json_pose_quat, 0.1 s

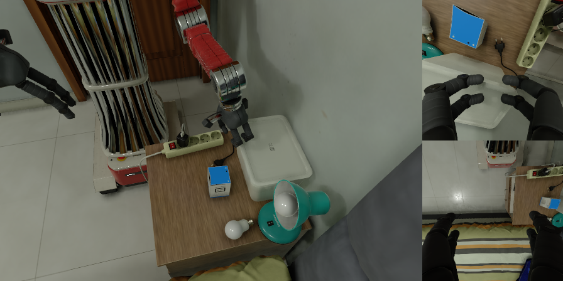R 537 -89 418, -1 0 -100, 0 100 0, 126, tips 18 -74 147, 18 74 147, -18 74 147, -18 -74 147. L 500 372 169, -2 16 -99, -96 -27 -2, 28, tips 18 22 131, 18 -22 131, -18 -22 130, -18 22 130. Camera 976 181 816, -58 14 -80, 23 97 1
{"right": {"position": [0.537, -0.089, 0.418], "rotation": [0.003, 0.000, -1.000, 0.000], "gripper": 0.126, "thumb": [0.018, -0.074, 0.147], "index": [0.018, 0.074, 0.147], "middle": [-0.018, 0.074, 0.147], "ring": [-0.018, -0.074, 0.147]}, "left": {"position": [0.500, 0.372, 0.169], "rotation": [0.057, -0.794, 0.603, 0.055], "gripper": 0.028, "thumb": [0.018, 0.022, 0.131], "index": [0.018, -0.022, 0.131], "middle": [-0.018, -0.022, 0.130], "ring": [-0.018, 0.022, 0.130]}}

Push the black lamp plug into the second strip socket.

{"right": {"position": [0.537, -0.089, 0.417]}, "left": {"position": [0.478, 0.339, 0.141], "rotation": [0.080, -0.786, 0.608, 0.079], "index": [0.018, -0.022, 0.130]}}
